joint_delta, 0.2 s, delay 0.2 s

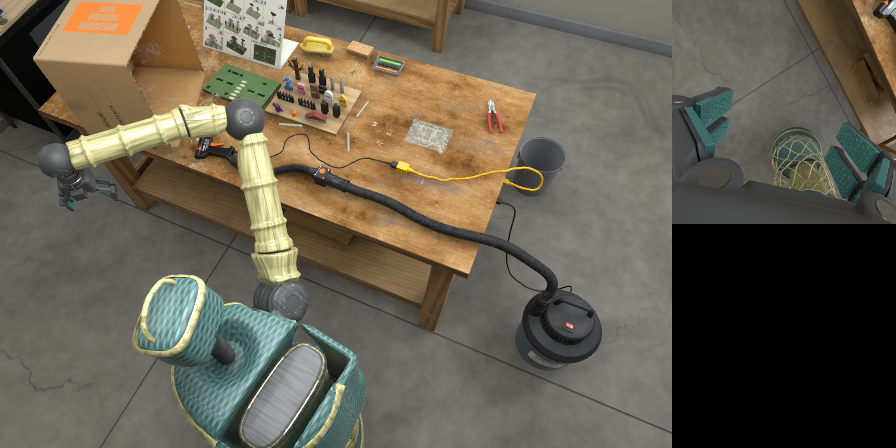R joints 139 39 71 102 -62 -94 98, 669 -151 1295, 17 -7 -98, -65 -76 -6, 111. Torso joints 588. Base. Camera -424 96 2486, 32 -39 -86, -84 -54 -6

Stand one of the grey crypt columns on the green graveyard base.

R499500499499500500498500 B550498451
